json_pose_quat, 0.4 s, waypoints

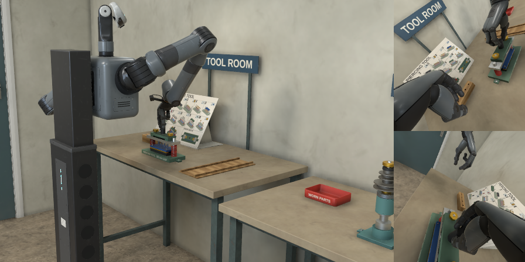R 399 91 959, 0 1 -100, 41 91 1, 17, tips 16 28 123, 25 60 125, 6 62 125, -13 41 57. L 378 388 1016, 0 0 -100, -89 46 0, 18, tips 17 -29 124, 25 -64 125, 6 -64 125, -13 -40 67. Base. Camera -891 -1736 1393, 62 75 -20, 77 -64 1
{"right": {"position": [0.399, 0.091, 0.959], "rotation": [0.001, -0.208, -0.978, -0.003], "gripper": 0.017, "thumb": [0.016, 0.028, 0.123], "index": [0.025, 0.060, 0.125], "middle": [0.006, 0.062, 0.125], "ring": [-0.013, 0.041, 0.057]}, "left": {"position": [0.378, 0.388, 1.016], "rotation": [0.001, 0.519, -0.854, 0.000], "gripper": 0.018, "thumb": [0.017, -0.029, 0.124], "index": [0.025, -0.064, 0.125], "middle": [0.006, -0.064, 0.125], "ring": [-0.013, -0.040, 0.067]}, "base": [0.000, 0.000, 0.000]}

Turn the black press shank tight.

{"right": {"position": [0.403, 0.091, 0.958], "rotation": [0.001, -0.593, -0.805, -0.003], "gripper": 0.002, "thumb": [0.018, 0.040, 0.121], "index": [0.024, 0.052, 0.122], "middle": [0.006, 0.057, 0.123], "ring": [-0.013, 0.043, 0.057]}}
